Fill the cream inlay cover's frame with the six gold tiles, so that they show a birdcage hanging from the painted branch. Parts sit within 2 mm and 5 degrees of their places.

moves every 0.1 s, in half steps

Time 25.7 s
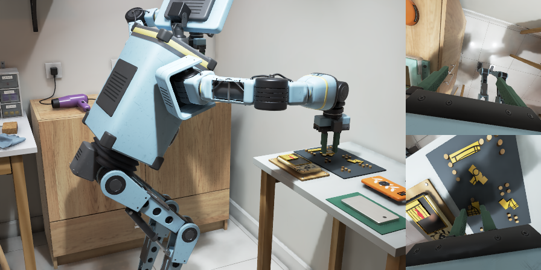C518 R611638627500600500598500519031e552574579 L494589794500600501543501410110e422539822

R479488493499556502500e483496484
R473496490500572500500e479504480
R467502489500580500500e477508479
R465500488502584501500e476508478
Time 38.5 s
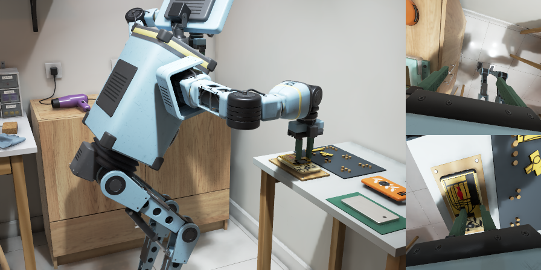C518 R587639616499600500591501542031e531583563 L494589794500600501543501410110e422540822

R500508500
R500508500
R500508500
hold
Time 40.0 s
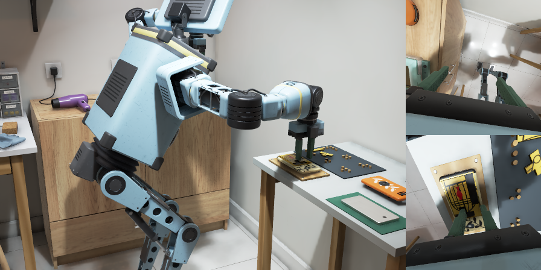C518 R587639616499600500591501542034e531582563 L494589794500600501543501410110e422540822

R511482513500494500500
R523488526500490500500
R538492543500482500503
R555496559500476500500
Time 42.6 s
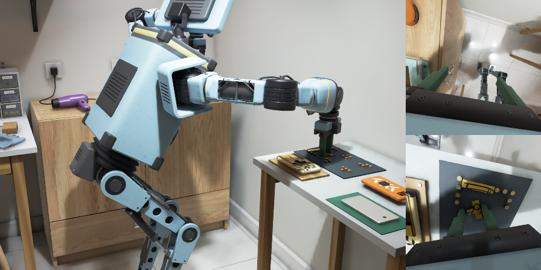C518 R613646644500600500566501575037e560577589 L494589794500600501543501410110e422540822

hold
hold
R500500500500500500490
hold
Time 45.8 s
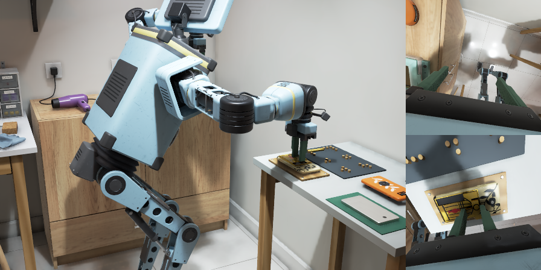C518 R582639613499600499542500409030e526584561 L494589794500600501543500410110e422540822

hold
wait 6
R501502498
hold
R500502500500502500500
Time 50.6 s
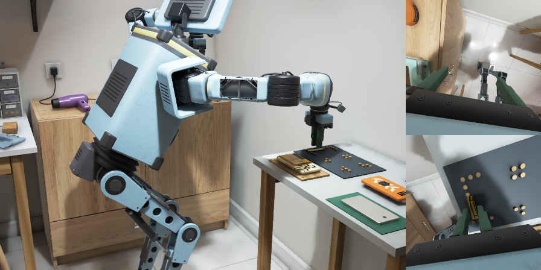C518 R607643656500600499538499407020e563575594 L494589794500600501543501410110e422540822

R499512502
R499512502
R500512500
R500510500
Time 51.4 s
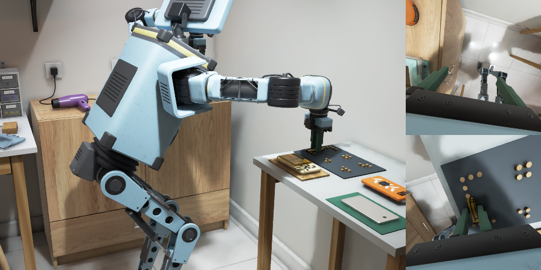C518 R607646656500600499538499407020e564576594 L494589794500600501543501410110e422540822

hold
hold
hold
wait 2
R500498500500500500495
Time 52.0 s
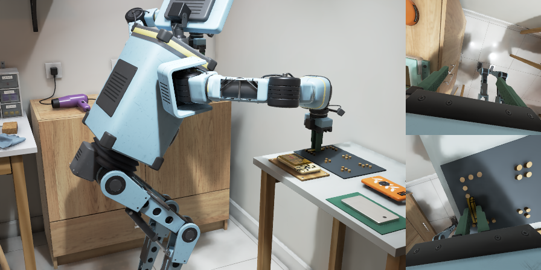C518 R607646656500600499538499407014e564576594 L494589794500600501543501410110e422539822

hold
R500500500
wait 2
R500492500
R500482500
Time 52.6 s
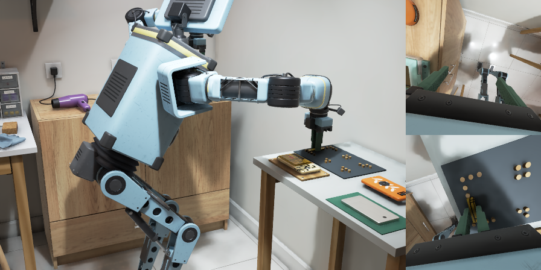C518 R607645656500600499538499407014e564576594 L494589794500600501543501410110e422540822

R498472499502502501500
R496466495502508501500
R488464484500522500500
R478470473500538500500
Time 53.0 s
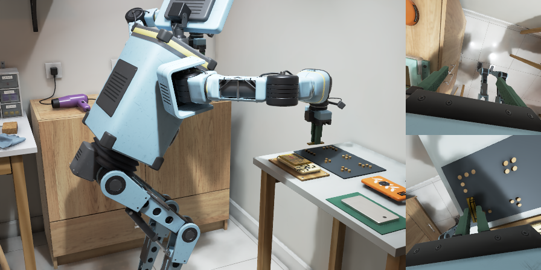C518 R605638654500600500527500404014e562574592 L494589794500600501543500410110e422539822

R468482458499560502500
R460492447499578502500e461500450
R454498441499586502500e451506442
R452502441500590500500e448508445
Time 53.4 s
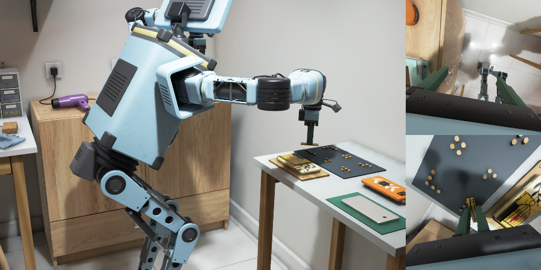C518 R597637643499600500470499405014e554575582 L494589794500600501543500410110e422539822

R452502438499592502500
R453498439499590502500
R458502443499582502500
R464506453500570500500
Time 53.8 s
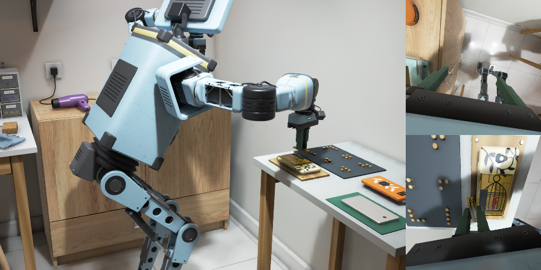C518 R587637631499600500420499440014e542579570 L494589794501600501543500410110e422540822

R474508468500550500500
R484508480500530500500
R493508492499514502500
R499506497
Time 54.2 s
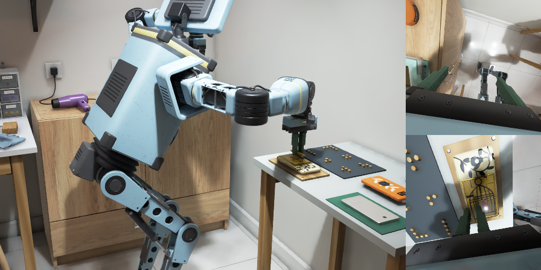C518 R584638627499600499409499458014e537581566 L494589794501600501543500410110e422540822

hold
hold
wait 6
R500502500500502500500
hold
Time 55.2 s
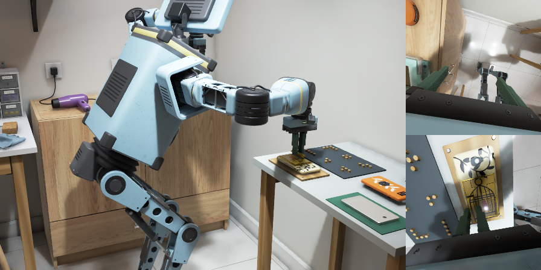C518 R584639627499600499409499458014e537581567 L494589794500600501543501410110e422540822

R500504500
R500504500
R500506500
R500508500
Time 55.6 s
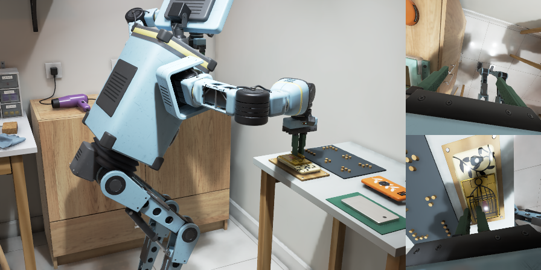C518 R584640627499600499409499458014e537581567 L494589794500600501543501410110e422540822

R501508498
R501506498
R500504500
hold
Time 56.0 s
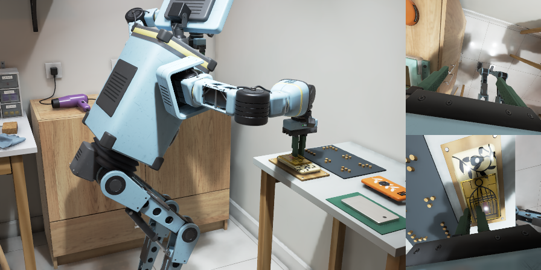C518 R584641627499600499409499458014e537581567 L494589794500600501543501410110e422540822

hold
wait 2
R500500500500500500510
R500500500500500500504
R500496500
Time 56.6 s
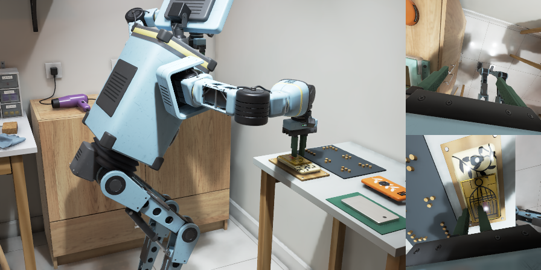C518 R584641627499600499409499458018e537581567 L494589794500600501543501410110e422540822

R500492500
R500482500
R500470500
R500458500
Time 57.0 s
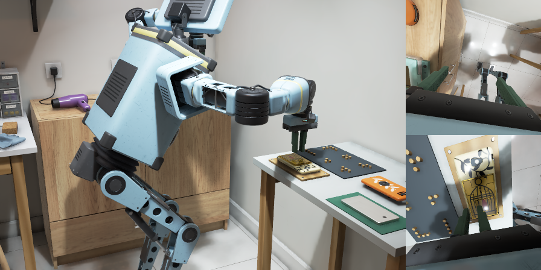C518 R584636627499600499409499458018e537581567 L494589794500600501543501410110e422540822

R500446500501500498500
R500440500501500498540
R500440500501500498540
R500450500500500500540
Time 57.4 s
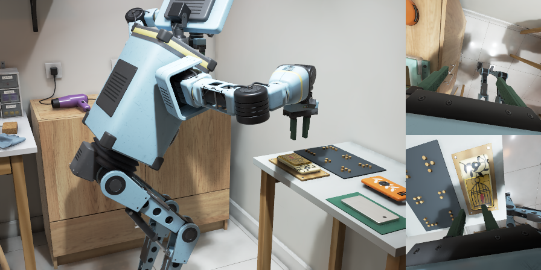C518 R584624627500600500409500458044e537579567 L494589794500600501543501410110e422540822

R500462500500500500540
R500474500500500500540
R500484500500500500540
R500492500500500500530
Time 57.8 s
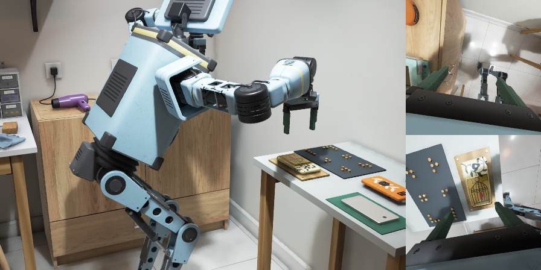C518 R584619627500600500409500458102e537578567 L494589794500600501543501410110e422540822

hold
hold
hold
hold
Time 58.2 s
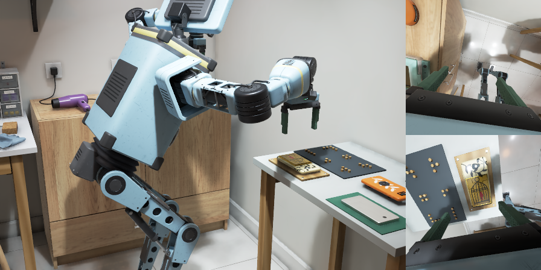C518 R584618627500600500409500458110e537578567 L494589794500600501543501410110e422540822

hold
hold
hold
hold
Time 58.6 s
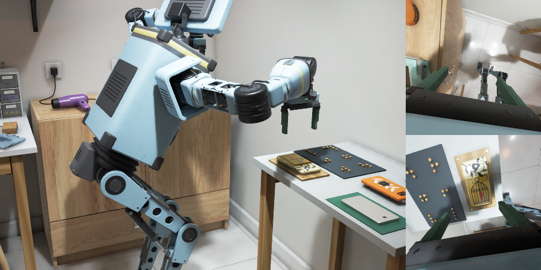C518 R584618627500600500409500458110e537578567 L494589794500600501543501410110e422540822

done
